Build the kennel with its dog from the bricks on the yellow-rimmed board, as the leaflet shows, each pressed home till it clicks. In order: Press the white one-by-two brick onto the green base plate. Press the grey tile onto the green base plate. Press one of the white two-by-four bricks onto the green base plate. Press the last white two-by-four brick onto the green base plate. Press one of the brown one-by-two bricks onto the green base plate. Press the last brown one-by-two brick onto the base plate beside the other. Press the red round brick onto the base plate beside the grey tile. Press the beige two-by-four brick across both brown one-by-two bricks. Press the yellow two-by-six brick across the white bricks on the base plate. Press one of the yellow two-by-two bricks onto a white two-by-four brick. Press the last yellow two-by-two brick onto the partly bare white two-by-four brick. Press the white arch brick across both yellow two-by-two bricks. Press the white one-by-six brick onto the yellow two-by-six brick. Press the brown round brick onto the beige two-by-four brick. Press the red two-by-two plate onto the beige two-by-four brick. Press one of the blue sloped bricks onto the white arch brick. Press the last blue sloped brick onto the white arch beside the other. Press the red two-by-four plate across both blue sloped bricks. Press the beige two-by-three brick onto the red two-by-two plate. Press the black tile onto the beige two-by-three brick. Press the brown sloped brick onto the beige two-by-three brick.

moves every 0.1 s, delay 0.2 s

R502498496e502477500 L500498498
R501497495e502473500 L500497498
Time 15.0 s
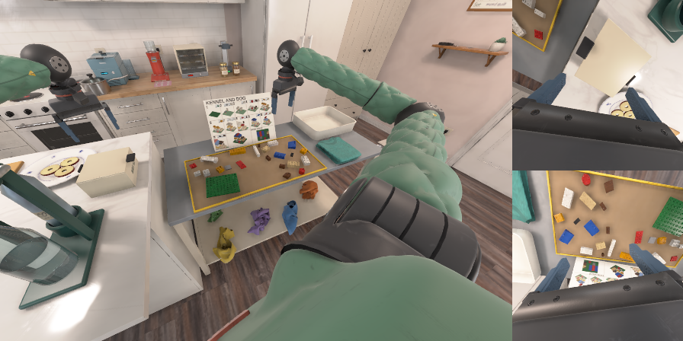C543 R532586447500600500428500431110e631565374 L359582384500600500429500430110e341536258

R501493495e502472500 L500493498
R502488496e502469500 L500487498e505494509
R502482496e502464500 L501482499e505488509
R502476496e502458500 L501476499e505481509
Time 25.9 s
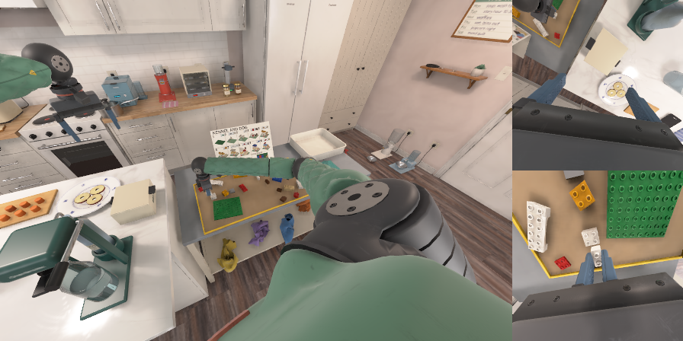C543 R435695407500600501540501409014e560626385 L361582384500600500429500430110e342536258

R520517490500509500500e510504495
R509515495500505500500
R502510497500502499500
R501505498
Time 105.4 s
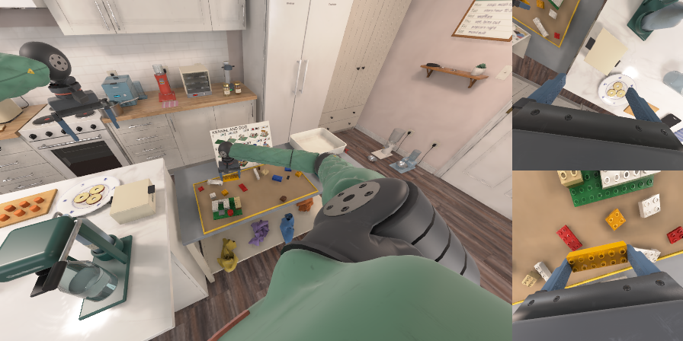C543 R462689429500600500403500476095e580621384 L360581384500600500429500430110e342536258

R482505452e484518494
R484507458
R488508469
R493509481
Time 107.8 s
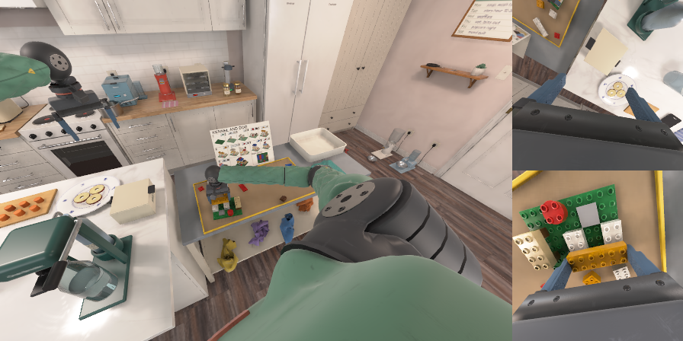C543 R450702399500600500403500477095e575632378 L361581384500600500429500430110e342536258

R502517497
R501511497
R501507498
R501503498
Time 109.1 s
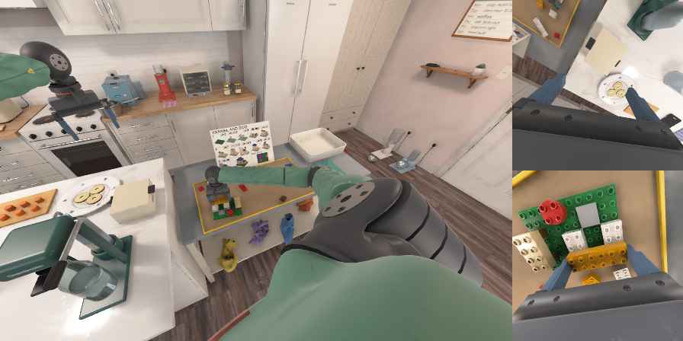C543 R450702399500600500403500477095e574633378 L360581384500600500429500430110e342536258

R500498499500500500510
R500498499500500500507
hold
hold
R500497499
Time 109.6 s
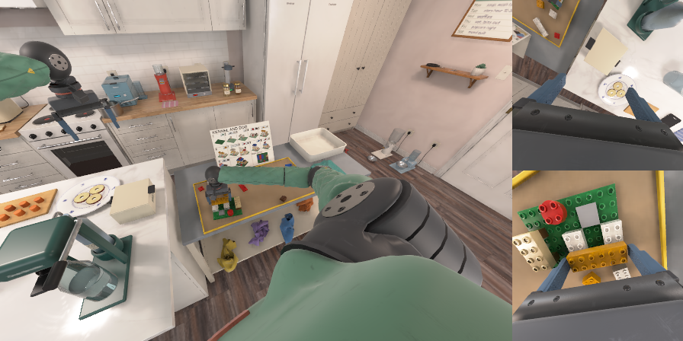C543 R450702399500600500403500477105e574633378 L361581384500600500429500430110e342536258

R500487499
R501474500500499500500
R502470508500493500500
R504472518500486500471
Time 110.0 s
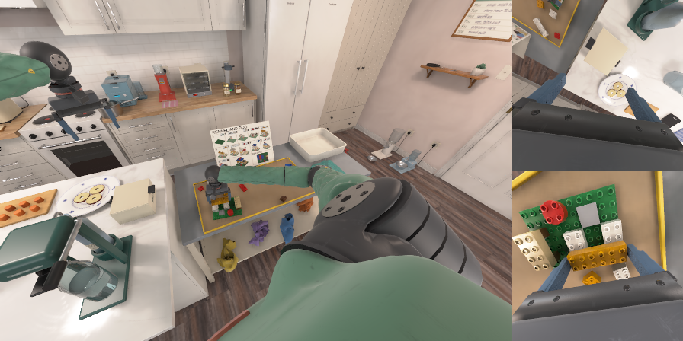C543 R450701399500600500403500477102e574632378 L361581384500600500429500430110e342536258

R506481527500482500500
R506491531500480500460
R506500530500480500460
R505504525500481500465
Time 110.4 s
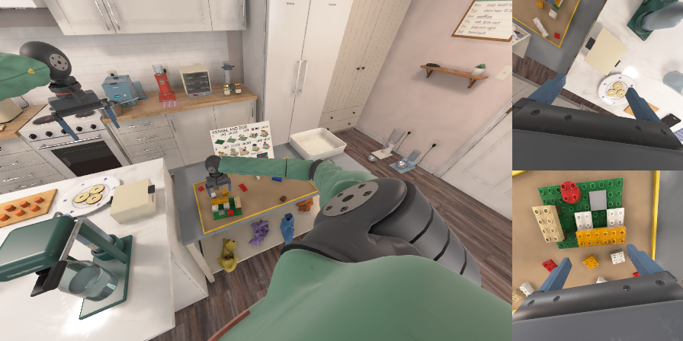C543 R451690406500600500408500461100e576626382 L361581384500600500429500430110e342536258

R504507517500484500500
R502509511501487500500
R501508504501492500500
R500505501
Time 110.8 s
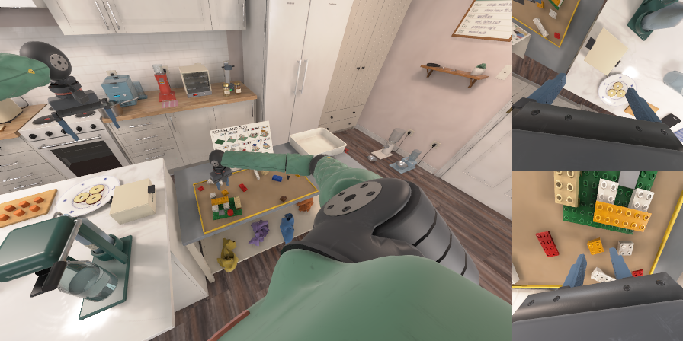C543 R453693418500600499424499435043e575622384 L361581384500600500429500430110e342536257

R500502499
hold
hold
hold
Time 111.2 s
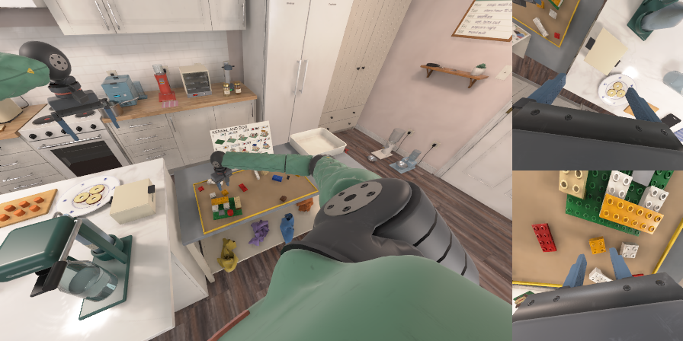C543 R453695419500600500427500431043e575622384 L361581384500600500429500430110e342536258

R500507499
R500517499
R500524498500501500500
R500524498
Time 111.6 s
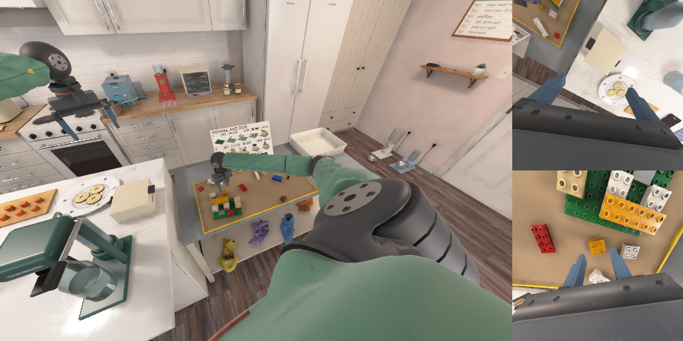C543 R453699419500600500427500432043e574624383 L361581384500600500429500430110e342536258

R500518498
R501512498
R500505498
hold
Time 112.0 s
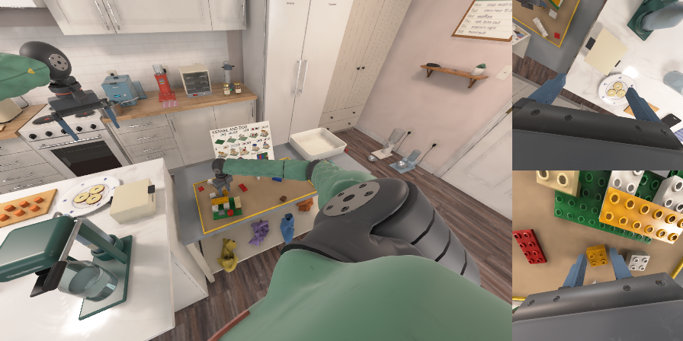C543 R453707419500600500426500432043e573627382 L361581384500600500429500430110e342536258

R500498499
R501498499500500500460
R500498499500500500460
R500498499500500500460e491500502
R500498499500500500490
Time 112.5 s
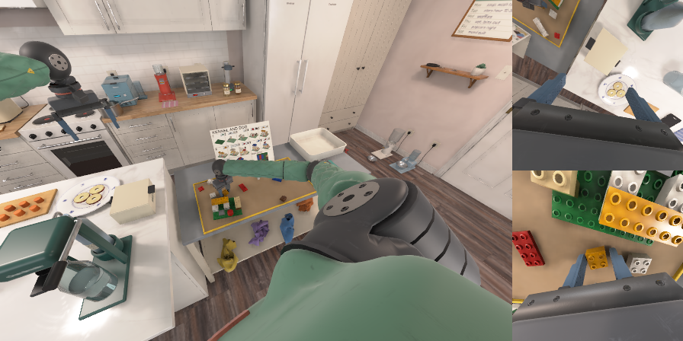C543 R453709419500600500427500432035e573628382 L361581384500600500429500430110e342536258

R501498499500500499490
R500499498500500500490
R500498499
hold
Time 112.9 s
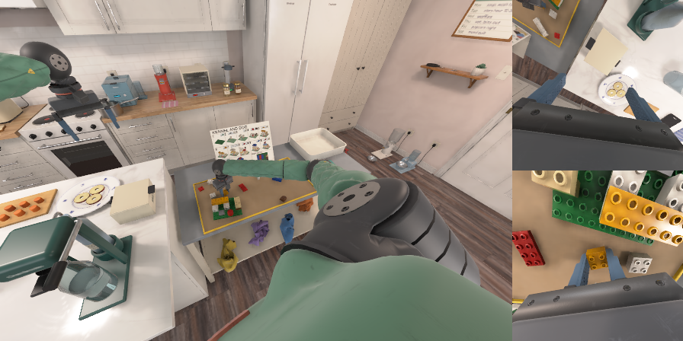C543 R453709419500600500427500432031e572627382 L361581384500600500429500430110e342536258

hold
hold
hold
R500485499
R500471498
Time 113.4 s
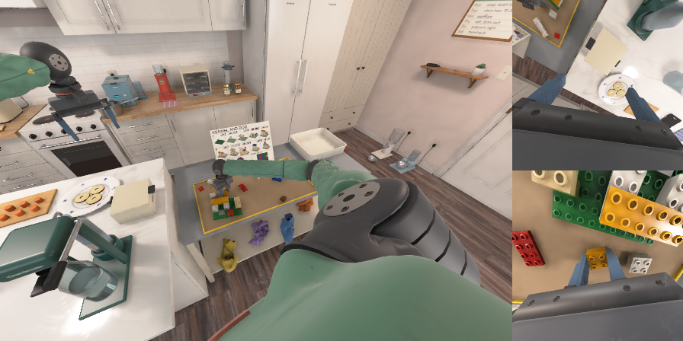C543 R453709419500600500427499432031e573627382 L361581384500600500429500430110e342536258

R499458495501502500500
R496455488500505499500
R492465475500511499500
R488481462500516500500
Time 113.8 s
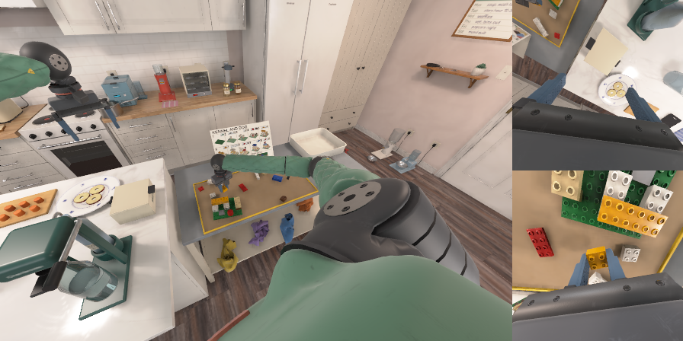C543 R453694417500600500424500435031e575623384 L361581384500600500429500430110e342536258

R486493456500518500500
R486498455500519500500e485518493
R488504459499518500500
R490508465499517500500
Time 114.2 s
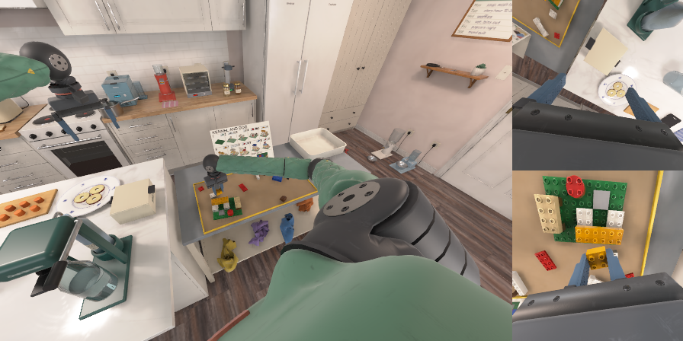C543 R448689403500600501412500453031e574626383 L360581384500600500429500430110e342536258

R493510475500514500500
R496511485500510500500
R498508493500505500500
R499505497
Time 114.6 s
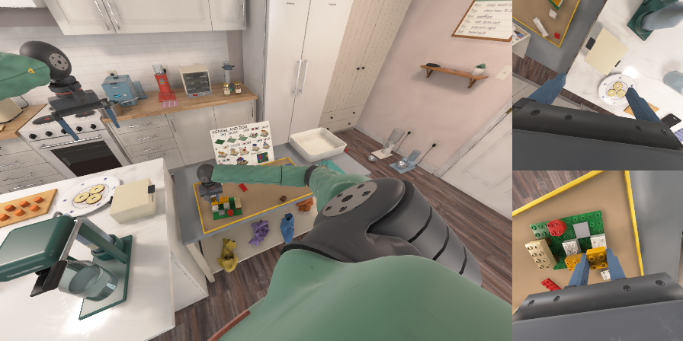C543 R445693390500600500403500474031e571632379 L361581384500600500429500430110e342536258

hold
hold
R500498499
hold
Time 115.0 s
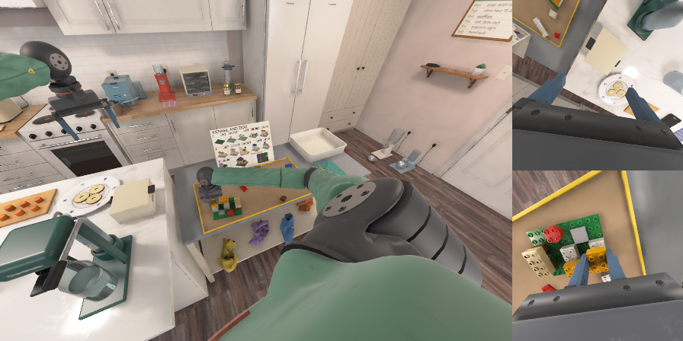C543 R444695389500600500403500476031e570634378 L361581384500600500429500430110e342536258

R500499499
R500504498
R501510496
R501511497
R500509499
R500506500501501500500
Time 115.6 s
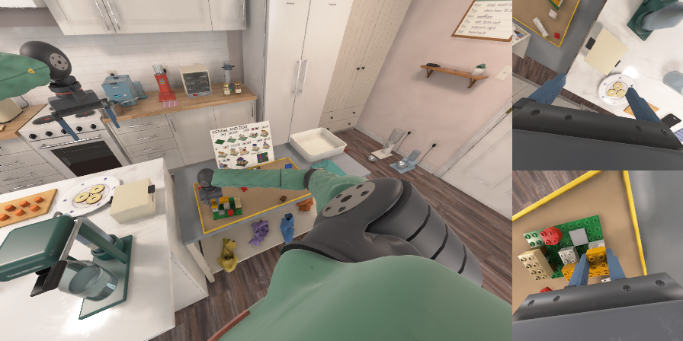C543 R444699389500600500403500476031e570636377 L361581384500600500429500430110e342536258

R500504500
R501501500
R501499500
R499499500
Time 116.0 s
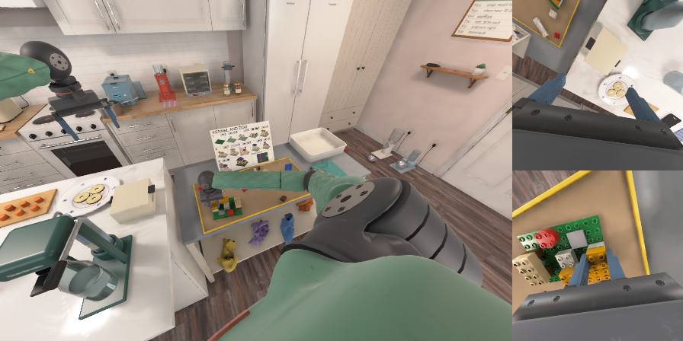C543 R444701389500600500403500477031e570636376 L361581384500600500429500430110e342536258

R498499499
R499499498
R501500498
R502503498
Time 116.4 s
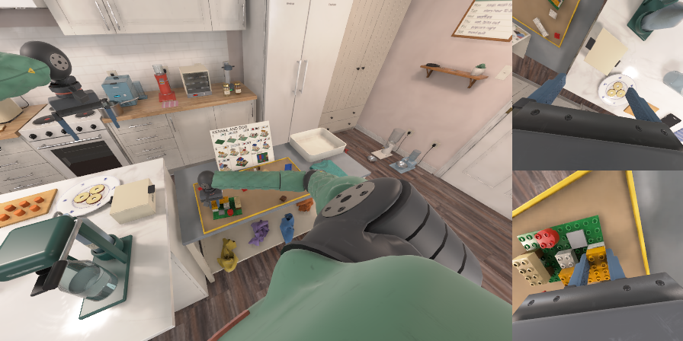C543 R444701389500600500403500477031e569636376 L361581384500600500429500430110e342536258

R501506497
R501508497
R501507497
R501505497
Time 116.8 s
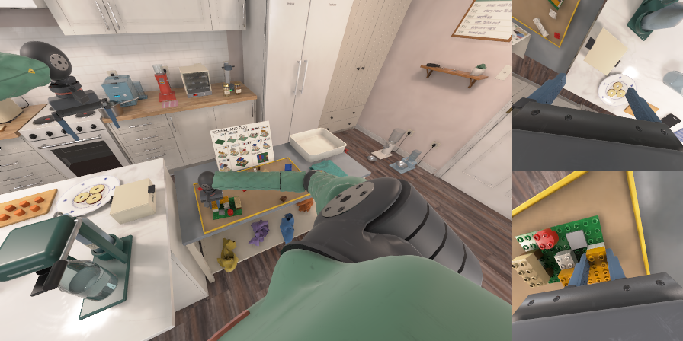C543 R444702389500600501403500477031e570637376 L361581384500600500429500430110e342536259

R501503497
R501501497
R501499498
hold
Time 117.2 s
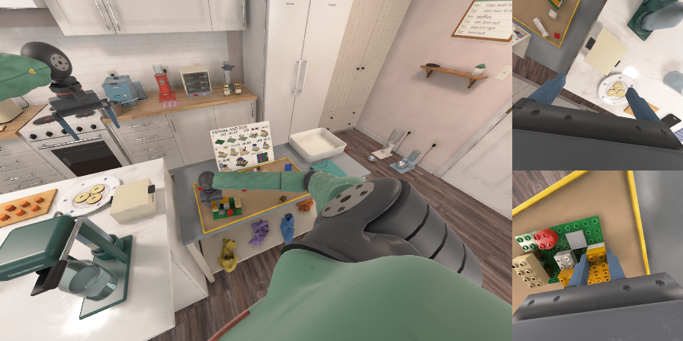C543 R444702389500600501403500477031e570637376 L360581385500600500429500430110e342536259

hold
R501499498500500500510
R500499498500500500507
R500499498
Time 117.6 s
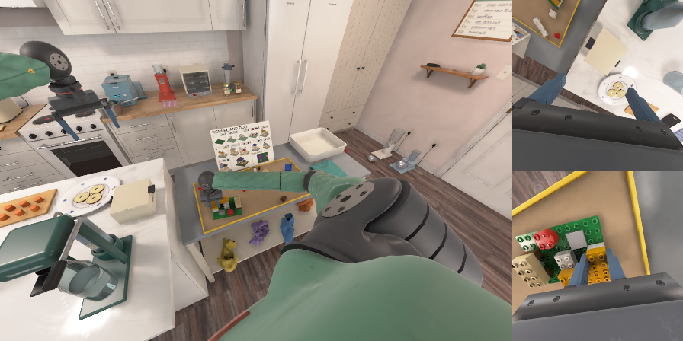C543 R444702389500600500403500477031e570637376 L361581384500600500429500430110e342536258

hold
R501490499
R501477499
R511470505500501500500e505487509
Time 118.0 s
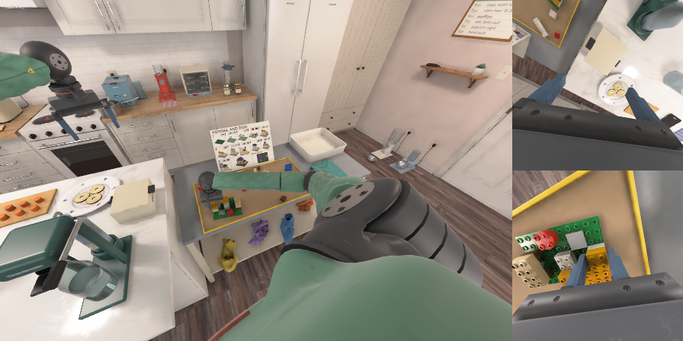C543 R444701389500600500403500477038e570637376 L361581384500600500429500430110e342536258

R529473515500503500500e521480509
R544480523500506500500
R551488526500509500500
R551494526500511500503
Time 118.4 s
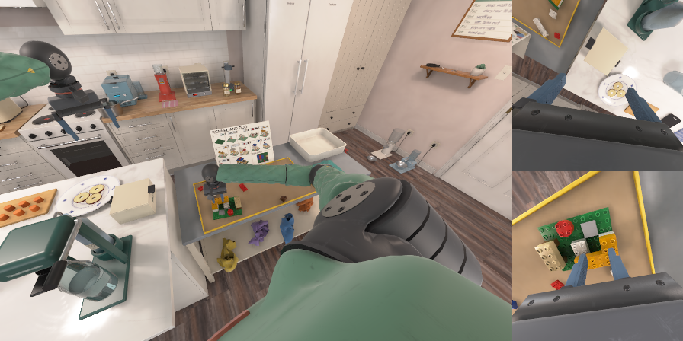C543 R452692393500600500402500480038e576631378 L361581384500600500429500430110e342536258

R550497526500511499500
R550498526500511499504
R550498527500512500500
R550498526500512500500e530474498
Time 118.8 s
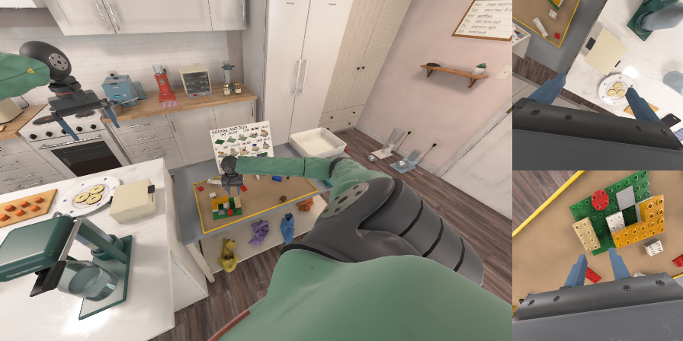C543 R476690406500600500400500498042e598618378 L360581384500600500429500430110e341536258

R550498526500511500500e528472498
R551498527500511500500
R551499526500511500500
R551498526500511500503
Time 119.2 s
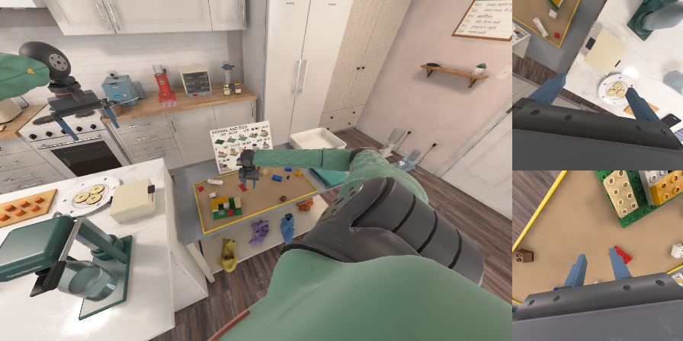C543 R495690417500600500401500513042e610607376 L360581384500600500429500430110e341536258

R550498526500511500500
R551498527500512499500
R551498526500511499500
R551498526501511500500
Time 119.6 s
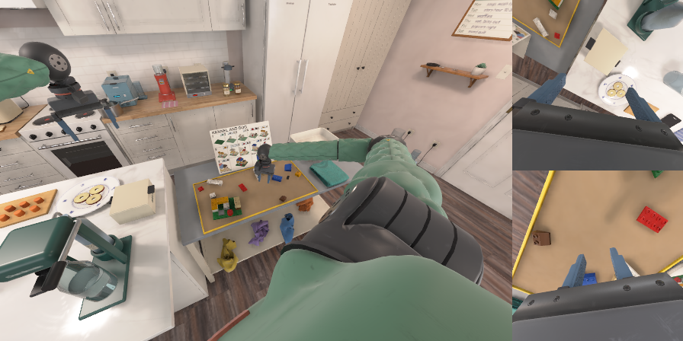C543 R518690430500600499405500531045e624589374 L360581384500600500429500430110e341536258

R551498526501511500500
R551497527500512500500
R552498527500512500500
R552499527501511500500
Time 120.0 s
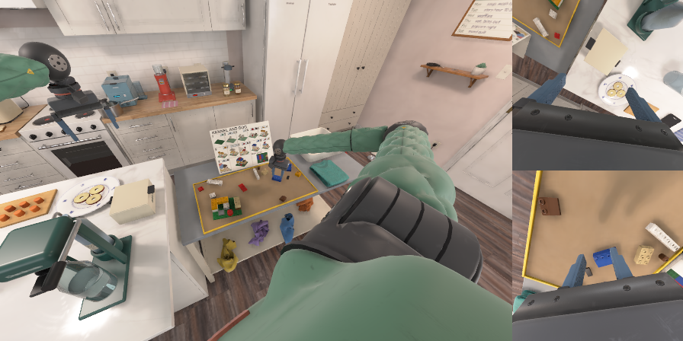C543 R537690440500600500410500545045e629579373 L360581384500600500429500430110e341536258

R550501525500511500500
R548503525500511500500
R547507523500510499500
R539509519501508499500
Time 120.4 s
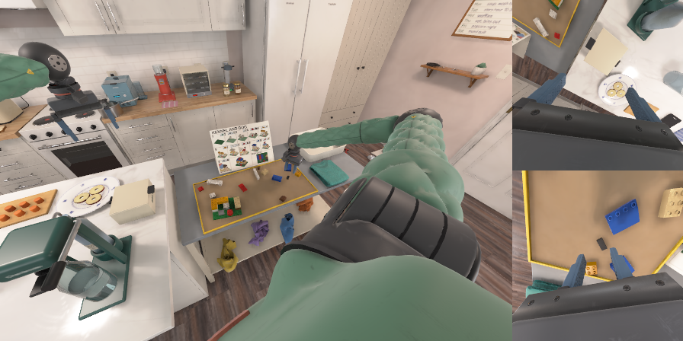C543 R558691452500600499419500559045e632568372 L360581384500600500429500430110e341536258

R526512512501506500500
R514510506
R506507501
R502501499
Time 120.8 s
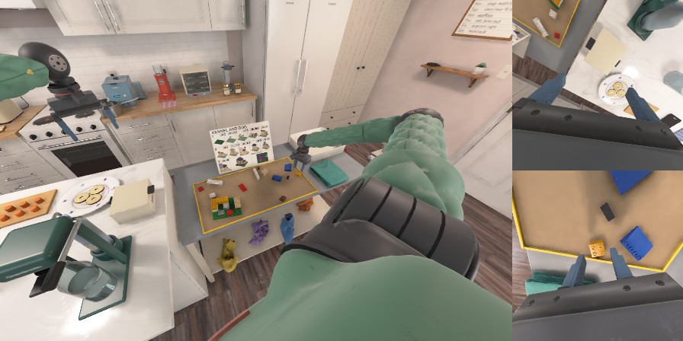C543 R572696460500600500426500568045e632568372 L359581384500600500429500430110e340536257

hold
R500498499500501500500
R500498499
hold
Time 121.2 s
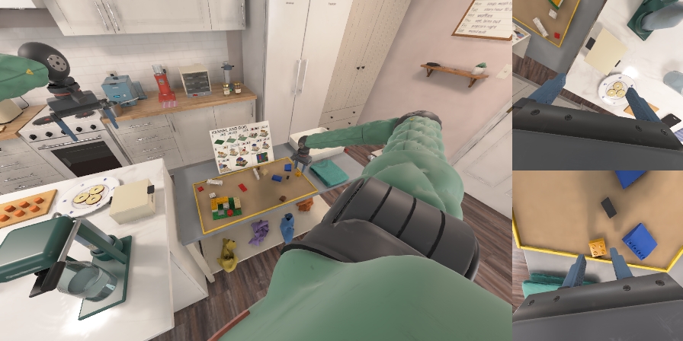C543 R573698460500600500426500568045e632570372 L359581384500600500429500430110e340536257

R501505499
R500518499
R500525498
R500522498
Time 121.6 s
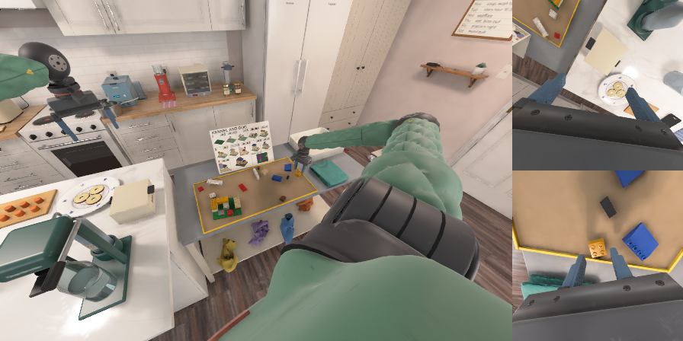C543 R573702461500600499427500568045e631574372 L359581384500600500429500430110e340536258

R501514499
hold
hold
hold
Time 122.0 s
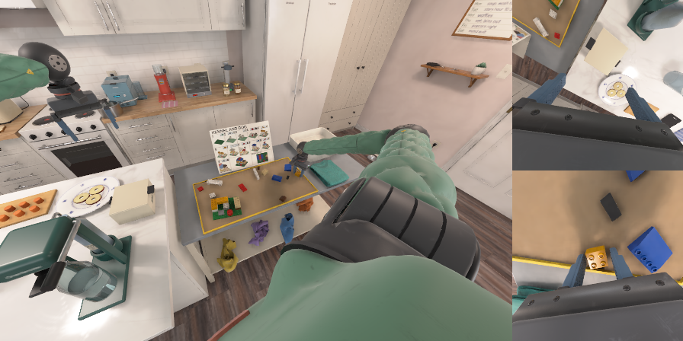C543 R573709460500600499427500568045e630581371 L359581384500600500429500430110e340536257

R500498498501501499460
R500498499501501499460
R501498499500500500460
R501498499500500500466
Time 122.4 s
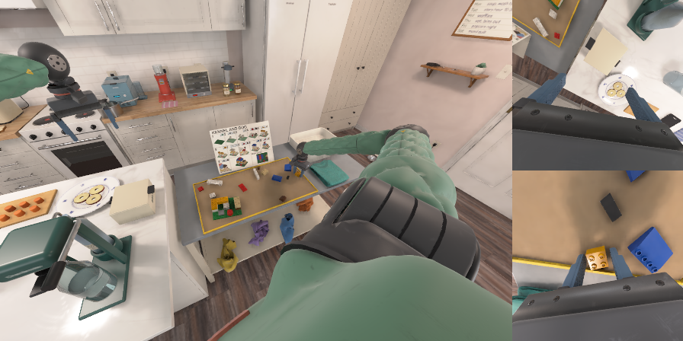C543 R573709460501600500427500569044e630581371 L359581384500600500429500430110e340536257

R501498498500500500500
R500497498
hold
hold
hold
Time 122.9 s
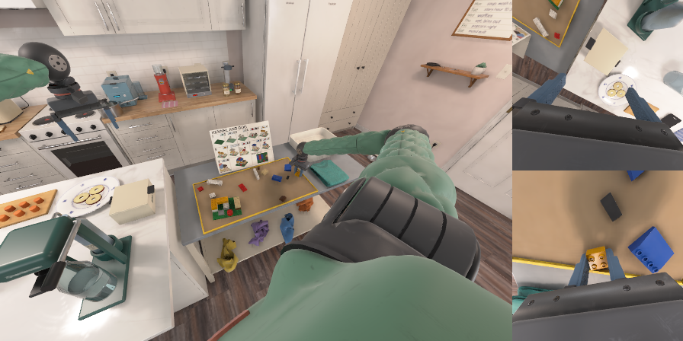C543 R573709460500600500427501569031e630581371 L359581384500600500429500430110e340536257

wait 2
R501483499
R499468498500499500500
R488459491500497500500
R474460482500495500500
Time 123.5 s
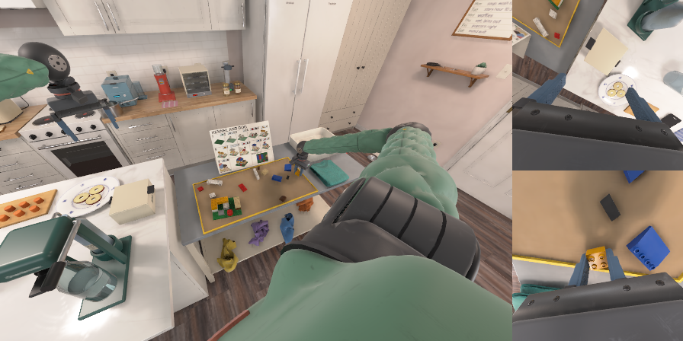C543 R573703460501600500427500568031e631575371 L359581384500600500429500430110e340536257

R462468476500492500500
R455480473500489501500
R451490470500488501500
R451494470500488500500
